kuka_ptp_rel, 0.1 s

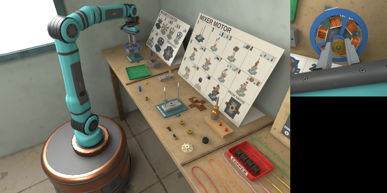R joints -60 1 101 0 78 3, 358 524 136, 0 0 -100, -84 54 0, 27. Camera 545 -952 802, -7 78 -63, 100 3 -7

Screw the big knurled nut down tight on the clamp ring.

PTP_REL {A1 0.01, A2 0.02, A3 -0.02, A4 0.01, A5 0.04, A6 11.56}
GRIP(0.0)
